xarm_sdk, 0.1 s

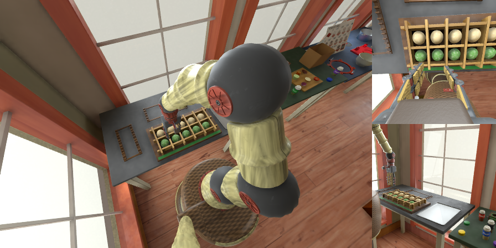R 407 89 991, 1 1 -100, 4 -100 -1, 58. Base. Camera 36 165 1730, 46 -20 -86, -39 -92 0
arm.set_servo_cartesian([407.4, 88.9, 990.5, -179.5, -0.7, 2.4])
arm.set_gripper_position(376)
base.move(0.0, 0.0, 0.0)

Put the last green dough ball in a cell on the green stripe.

arm.set_servo_cartesian([402.6, 73.0, 1006.7, -179.9, -0.1, 2.4])
arm.set_gripper_position(634)
